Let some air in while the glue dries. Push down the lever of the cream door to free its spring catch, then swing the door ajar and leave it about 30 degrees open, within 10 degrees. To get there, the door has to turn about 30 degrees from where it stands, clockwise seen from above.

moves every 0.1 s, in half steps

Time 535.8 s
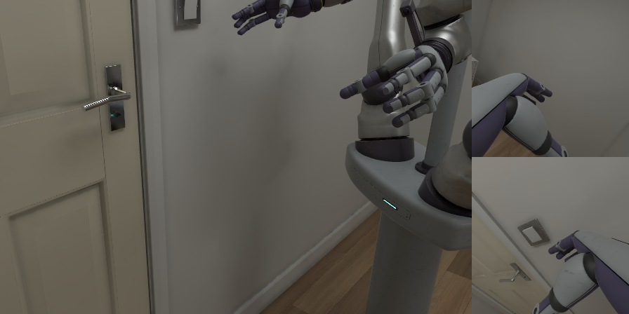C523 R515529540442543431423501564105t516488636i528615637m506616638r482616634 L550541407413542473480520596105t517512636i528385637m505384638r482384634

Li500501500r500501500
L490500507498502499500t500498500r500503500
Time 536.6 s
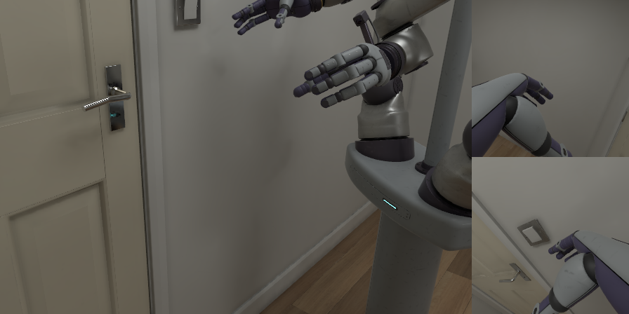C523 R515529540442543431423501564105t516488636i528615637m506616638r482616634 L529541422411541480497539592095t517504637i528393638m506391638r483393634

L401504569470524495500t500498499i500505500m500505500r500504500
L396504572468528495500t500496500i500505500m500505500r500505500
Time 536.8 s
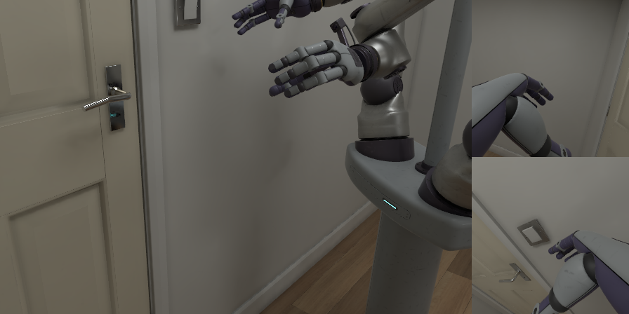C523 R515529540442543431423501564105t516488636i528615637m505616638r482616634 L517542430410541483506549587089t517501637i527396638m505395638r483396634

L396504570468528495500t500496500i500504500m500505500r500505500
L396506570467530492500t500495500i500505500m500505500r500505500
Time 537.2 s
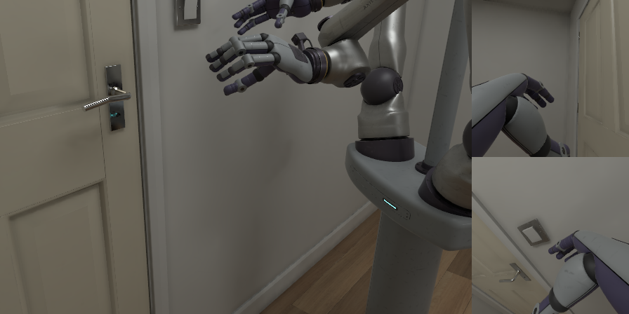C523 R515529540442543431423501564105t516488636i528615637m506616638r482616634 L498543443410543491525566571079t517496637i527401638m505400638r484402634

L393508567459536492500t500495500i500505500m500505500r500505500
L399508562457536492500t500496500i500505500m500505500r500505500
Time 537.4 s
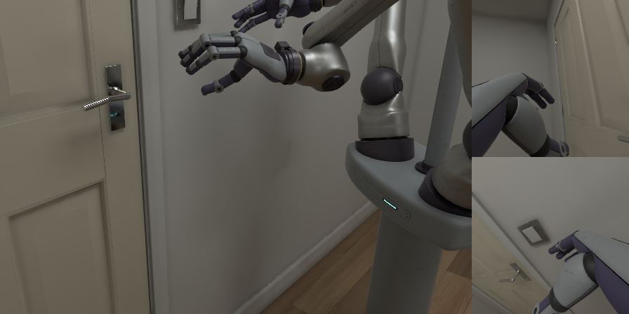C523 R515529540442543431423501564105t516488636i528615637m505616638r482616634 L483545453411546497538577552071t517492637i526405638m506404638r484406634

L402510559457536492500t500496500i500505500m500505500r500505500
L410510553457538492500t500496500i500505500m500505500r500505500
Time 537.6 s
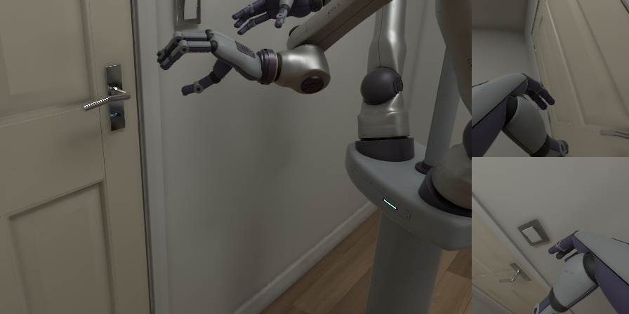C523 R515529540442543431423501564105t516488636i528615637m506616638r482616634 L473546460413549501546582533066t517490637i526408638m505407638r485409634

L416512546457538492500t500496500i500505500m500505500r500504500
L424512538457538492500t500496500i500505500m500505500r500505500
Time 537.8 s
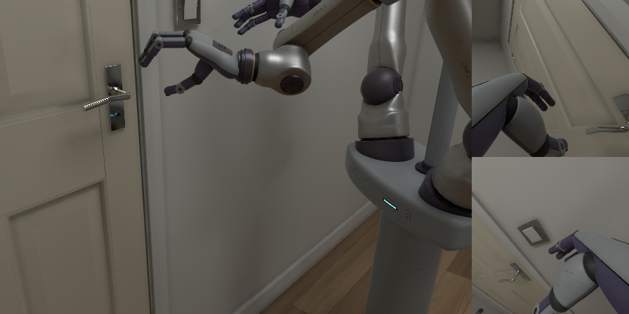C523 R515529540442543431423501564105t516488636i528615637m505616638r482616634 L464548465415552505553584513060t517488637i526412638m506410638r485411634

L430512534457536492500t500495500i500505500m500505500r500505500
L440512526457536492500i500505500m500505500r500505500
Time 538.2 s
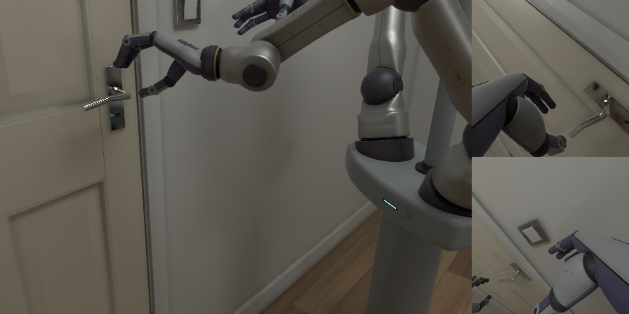C523 R515529540442543431423501564105t516488636i528615637m505616638r482616634 L452551471420560509556579474049t517483637i525418638m505417638r485417634

L473510507474522495500t500496500
L481506501480518496500t500496500i500503500
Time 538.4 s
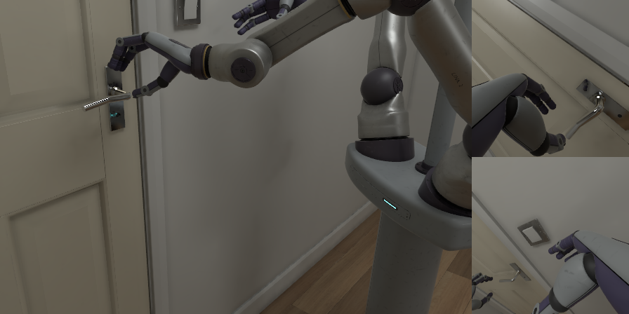C523 R515529540442543431423501564105t516488636i528615637m506616638r482616634 L450553472422562509555574462045t517480637i525419638m505418638r485418634

L488504499486512498500t500490499i500506499m500504499
L496500499492506500500t500498500i500501500m500501500
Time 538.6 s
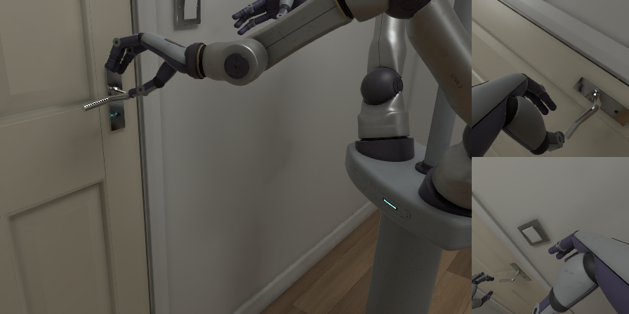C523 R515529540442543431423501564105t516488636i528615637m505616638r482616634 L449553472423563509554572457037t517475636i525422638m506420637r485418634

Lt500502500i500497500m500499500
L501500498
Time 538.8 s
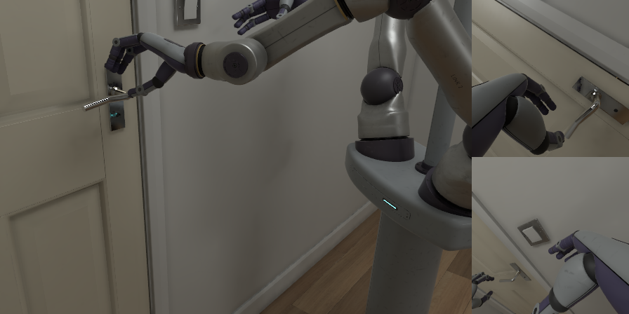C523 R515529540442543431423501564105t516488636i528615637m505616638r482616634 L449553472423563509554572456042t517477637i525420638m506419638r485418634

hold
Lt499500500i500501500m500501500r500501500
L491506504t500499500i500501500m500501500r500504500
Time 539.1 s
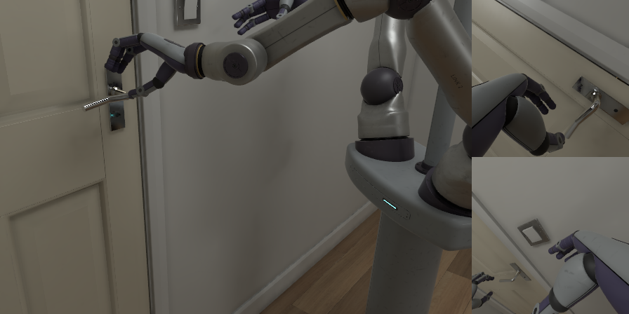C523 R515529540442543431423501564105t516488636i528615637m506616638r482616634 L449553472423563509554572457043t517479637i525419638m506418638r485418634

L478518510t501489498i500506499m500503499r501506500
L466532517t500498500i500502500m500502500r500502500
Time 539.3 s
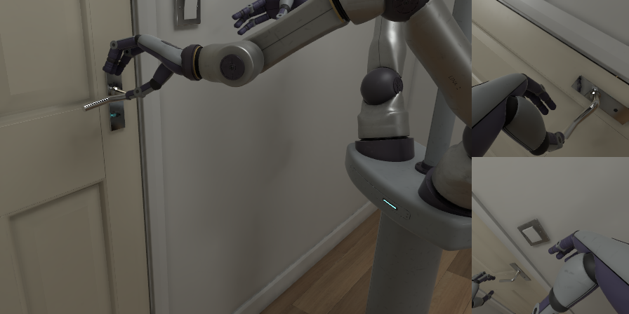C523 R515529540442543431423501564105t516488636i528615637m506616638r482616634 L447555473423563509554572457039t517476636i525421638m506420637r486421634

L456538521t500497500i500504500m500504500r500505500
L455538520t499499501i500503501m500504501r500505500
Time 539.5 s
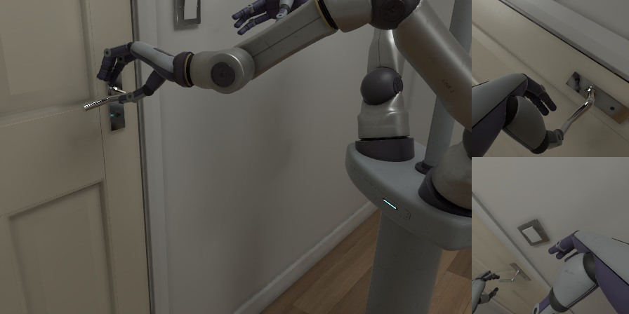C523 R515529540442543431423501564105t516488636i528615637m505616638r482616634 L442559475423563509554572457035t517474636i525423638m505422637r486423634

L458534515i500504500m500504500
L468526509t500497500i500505500m500505500r500505500
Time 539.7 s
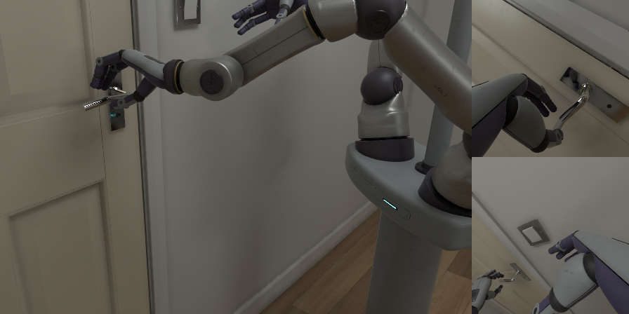C523 R515529540442543431423501564105t516488636i528615637m505616638r482616634 L438563476423563509554572456031t516472637i525425638m505424638r486427634

L477522506t500496500i499505500m500505500r500505500
L485514502t500496500i500505500m500505500r500505500
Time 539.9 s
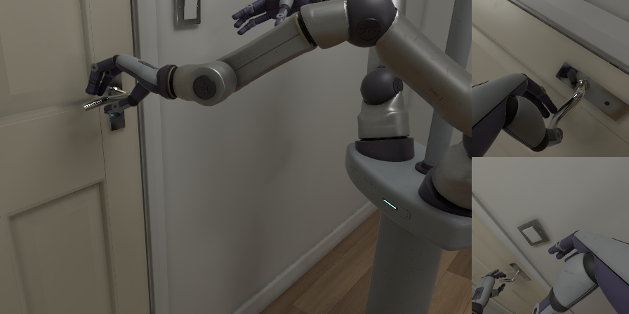C523 R515529540442543431423501564105t516488636i528615637m506616638r482616634 L435565477423563509554572456025t517470637i524429638m505428638r487430634

L489510501t500496500i500505500m500505500r500505500
L492504500t500496500i500505500m500505500r500505500
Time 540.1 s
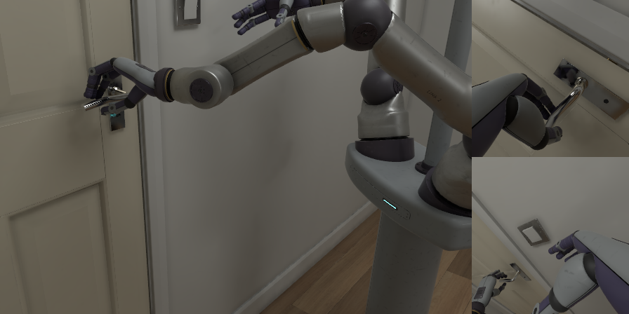C523 R515529540442543431423501564105t516488636i528615637m506616638r482616634 L434566477423563509554572457020t517468637i524432638m506431638r487433634

L496504501t500496500i500505500m500505500r500505500
Lt500496500i500505500m500505500r500505500
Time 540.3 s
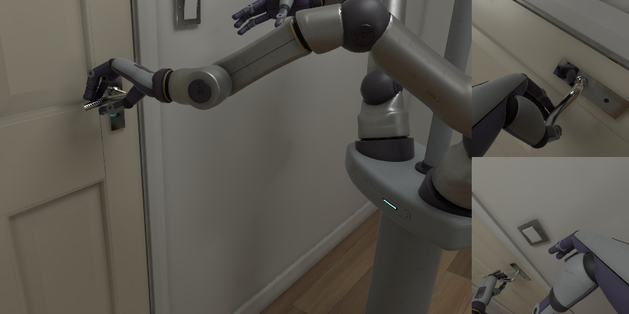C523 R515529540442543431423501564105t516488636i528615637m505616638r482616634 L433567477423563509554572457014t517465637i524435638m505434638r487436634

Lt500496500i500505500m500505500r500505500
L500500500t500496500i500505500m500499500r500505500
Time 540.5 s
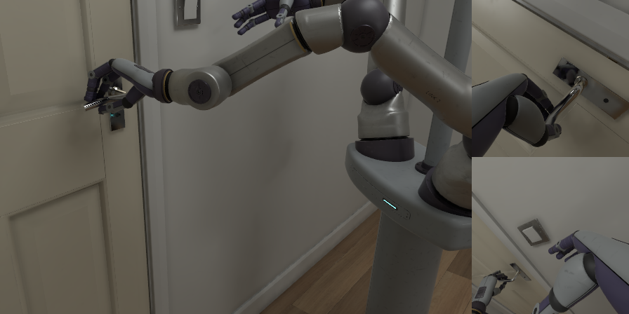C523 R515529540442543431423501564105t516488636i528615637m505616638r482616634 L433567477423563509554572457010t517464637i523438638m506435639r487440634

Lt500501500i499505500m500499499r500504500
Lt500491497i500505498m500505498
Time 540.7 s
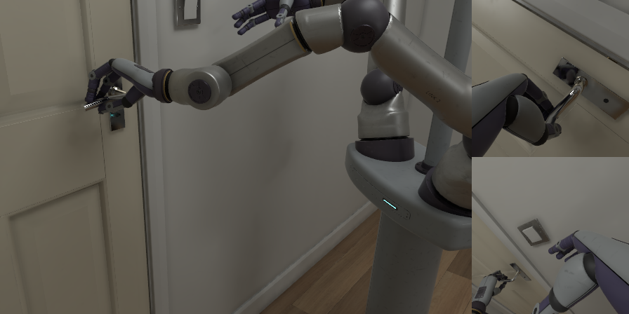C523 R515529540442543431423501564105t516488636i528615637m505616638r482616634 L433567477423563509554572457010t517463637i523439639m505434638r488442634

L500502500501500498500t502476491i499513494m500510496r500504498
L500502500502500499500t504464484i498519490m500513495r500506497
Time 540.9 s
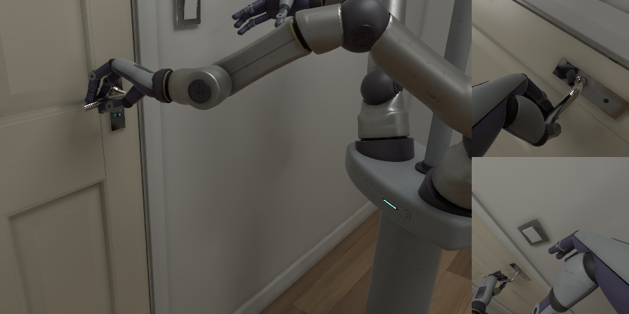C523 R515529540442543431423501564105t516488636i528615637m505616638r482616634 L433567477423564509554572457006t517462636i523441638m505437638r488443634

L500504500506500495500t504463482i498519490
L498508499510500493500
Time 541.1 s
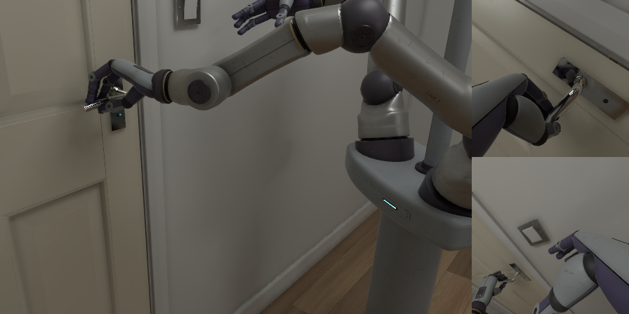C523 R515529540442543431423501564105t516488636i528615637m506616638r482616634 L433567477424564510555572458004t517461636i523443637m506437638r488443633

L499512498518500487500m500512494
L501514498524500482500i499518492
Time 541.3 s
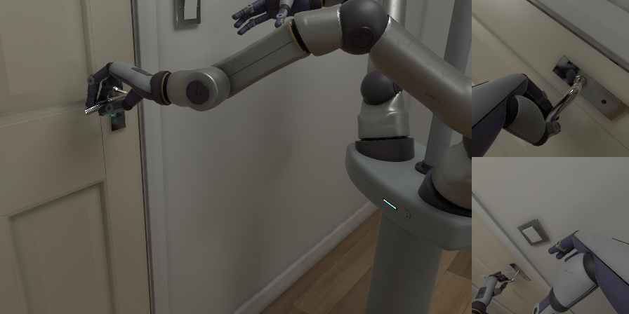C523 R515529540442543431423501564105t516488636i528615637m505616638r482616634 L433569477427567514559572462004t517460636i523443637m506437638r488443633

L500518500527500479500
L499520502530502477500
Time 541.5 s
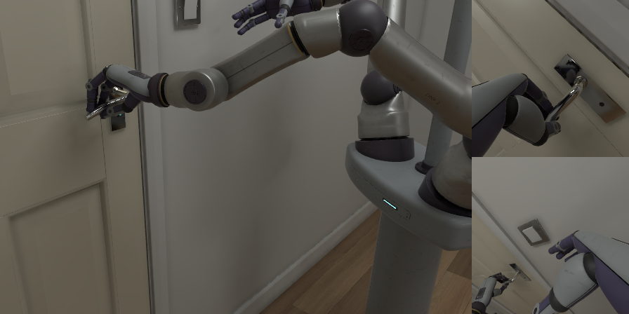C523 R515529540442543431423501564105t516488636i528615637m505616638r482616634 L433571478432571520564570469004t517461636i523443637m505437638r488443633

L501522502530502475500
L503522503530500475500
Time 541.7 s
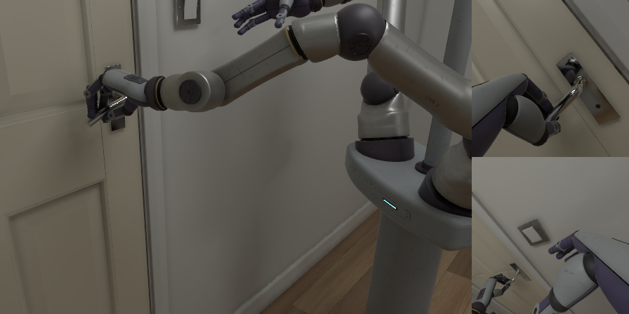C523 R515529540442543431423501564105t516488636i528615637m506616638r482616634 L434573478439574529570567476004t517461636i523442637m506437638r488443633

L503520503528500477500
L503516503524500482500
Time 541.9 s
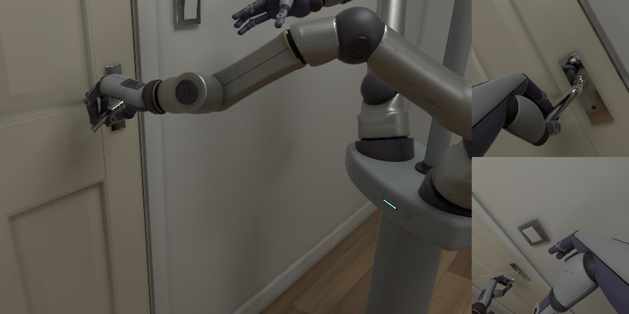C523 R515529540442543431423501564105t516488636i528615637m506616638r482616634 L434575479444575535574564481004t517461636i523442637m505437638r488443633

L506512500519500485500
L509510496515502490500
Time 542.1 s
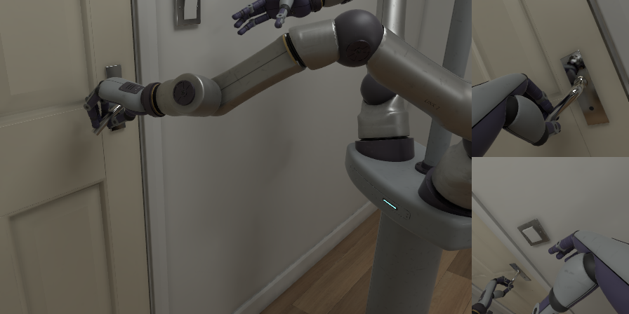C523 R515529540442543431423501564105t516488636i528615637m505616638r482616634 L435577480449576541579560487004t517461636i523442637m506437638r488443633

L517506486510504495500
L525502478503504497500
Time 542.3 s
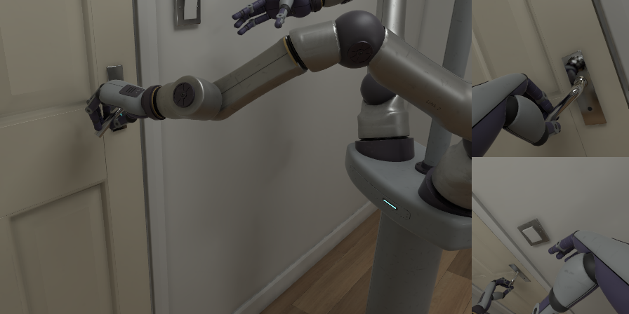C523 R515529540442543431423501564105t516488636i528615637m505616638r482616634 L436578479451575544580559488004t517460636i523442637m506437638r488443633

L533498466498506499500
L538496455494510505500
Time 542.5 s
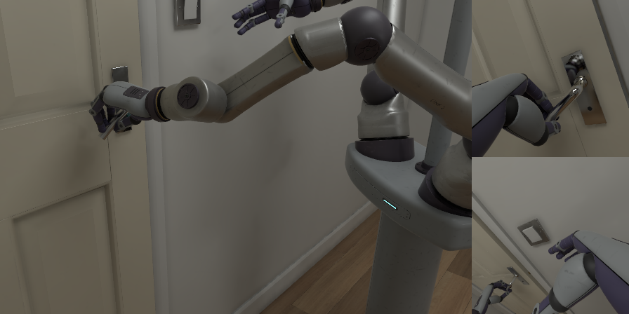C523 R515529540443543431423501564105t516488636i528615637m506616638r482616634 L440578475452575545579559485004t517460636i523442637m506437638r488443633

L543492446489512509500
L548488437483514516500
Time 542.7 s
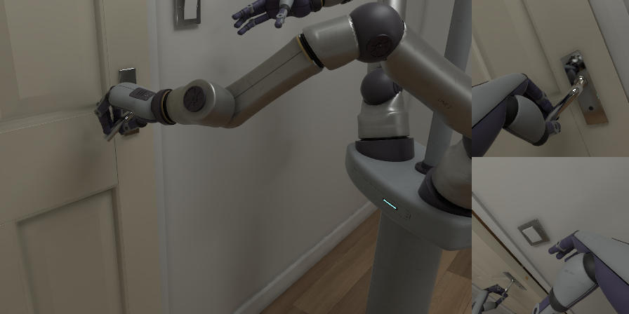C523 R515529540443543431423501564105t516488636i528615637m506616638r482616634 L443577471452575545577561481004t517460636i523442637m506437638r488443633

L550484429480514519500
L551482423479516521500
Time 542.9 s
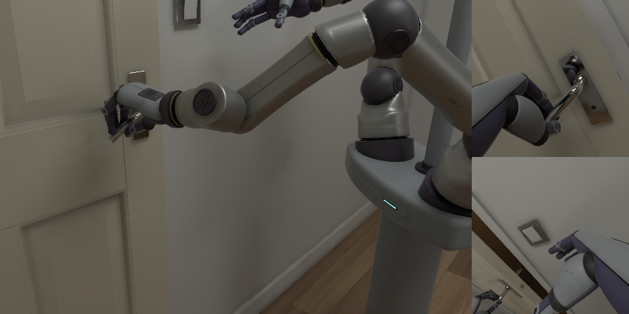C523 R515529540443543431423501564105t516488636i528615637m505616638r482616634 L449575463448575541570565471004t517460636i523442637m505437638r488443633

L551482419479518523500
L551482417481518524500
